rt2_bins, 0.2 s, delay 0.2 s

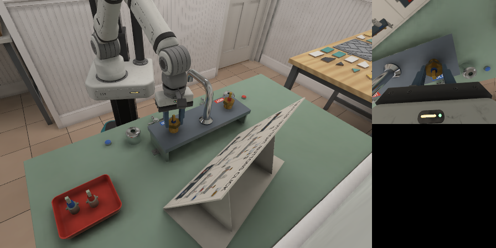R 577 268 934, 0 0 -100, 19 -98 0, 40. Camera 1096 201 1414, -72 15 -68, 16 99 5

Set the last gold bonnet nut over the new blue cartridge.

0 128 128 128 128 129 45 186
